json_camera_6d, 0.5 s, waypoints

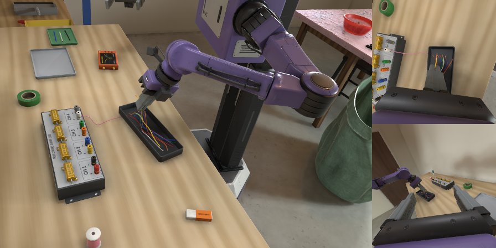R -216 -410 1075, -5 69 -73, -100 -5 3, 94. L -130 -57 917, -59 54 60, 74 6 67, 1. Camera 630, 16 -76 -63
{"right": {"position": [-0.216, -0.410, 1.075], "rotation": [0.014, -0.726, -0.688, -0.998, -0.048, 0.030], "gripper": 0.094}, "left": {"position": [-0.130, -0.057, 0.917], "rotation": [-0.328, -0.840, 0.432, 0.739, 0.057, 0.671], "gripper": 0.001}}

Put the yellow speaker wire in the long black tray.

{"right": {"position": [-0.216, -0.410, 1.075], "rotation": [0.013, -0.726, -0.688, -0.998, -0.048, 0.031], "gripper": 0.094}, "left": {"position": [-0.132, -0.041, 0.933], "rotation": [-0.322, -0.840, 0.436, 0.743, 0.061, 0.667], "gripper": 0.003}}
